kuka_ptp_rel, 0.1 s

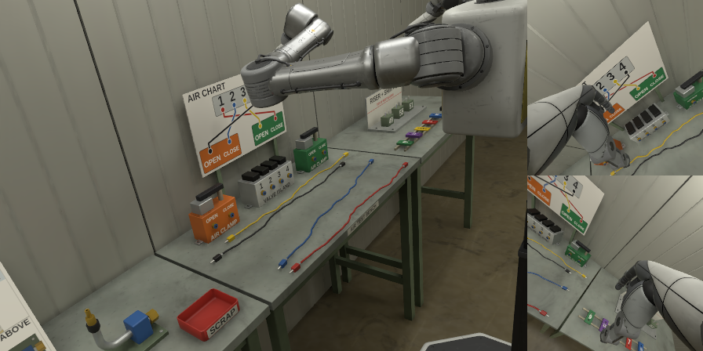R joints -21 80 40 133 76 -80 30, 441 -527 428, 0 -5 -100, 100 1 -1, 54, tips 11 2 134, 16 97 136, 6 47 80, -11 44 71. L joints 80 33 -59 106 50 -100 78, 678 8 434, 1 6 -100, -100 0 -1, 56, tips 11 -2 134, 16 -100 136, 6 -47 80, -11 -44 72. Torso joints 889. Base. Camera -227 1085 720, 65 -65 -39, -75 -64 -16

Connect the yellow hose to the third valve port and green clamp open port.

R: PTP_REL {A1 2.48, A2 2.03, A3 -7.72, A4 -0.61, A5 -4.45, A6 3.74, A7 2.47}
R: GRIP(41.5)
R: SET_thumb({thumb_x 1.0, thumb_y 3.5, thumb_z -0.1})
R: SET_index({index_x 0.0, index_y -3.3, index_z -0.1})
L: PTP_REL {A1 -1.98, A2 1.72, A3 -0.96, A4 1.01, A5 -1.55, A6 1.05, A7 -1.13}
L: GRIP(43.1)
L: SET_thumb({thumb_x 1.0, thumb_y -3.5, thumb_z -0.1})
L: SET_index({index_x 0.1, index_y 3.3, index_z -0.1})
